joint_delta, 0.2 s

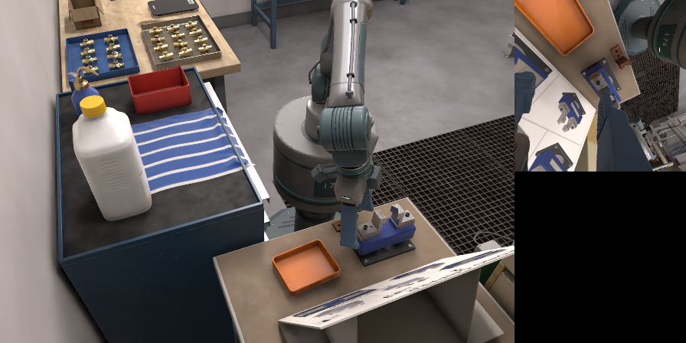R joints 19 19 100 17 71 -78, 509 -92 162, -5 31 -95, -78 58 23, 90. Torso joints 104. Base. Camera 1045 -416 841, -71 12 -69, 19 98 -2

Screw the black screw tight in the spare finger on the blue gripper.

R465476519426456315500
